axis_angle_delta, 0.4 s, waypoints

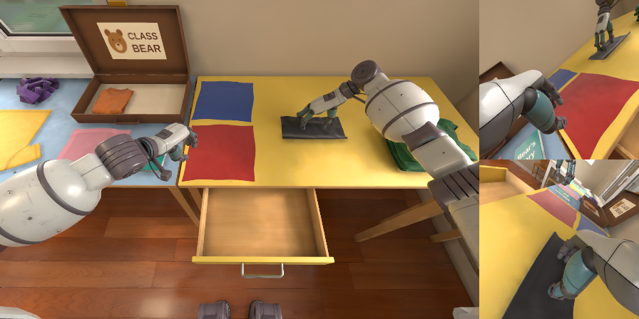R 771 -314 764, 0 1 -100, 0 100 1, 69, tips 21 13 154, 30 103 155, 6 103 155. L 586 178 843, 24 -11 -96, -88 39 -26, 30, tips 21 -33 153, 30 -83 155, 6 -83 154. Base. Head 0 58. Camera 193 0 1410, 53 0 -85, 0 -100 0

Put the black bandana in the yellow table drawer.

right position: 0.0 0.0 -0.7; gripper: 6.9; thumb: 0.0 0.0 0.0; index: 0.0 0.0 0.0; middle: 0.0 0.0 0.0
left position: 0.0 0.0 0.0; gripper: 3.0; thumb: 0.0 0.0 0.0; middle: 0.0 -0.1 0.0
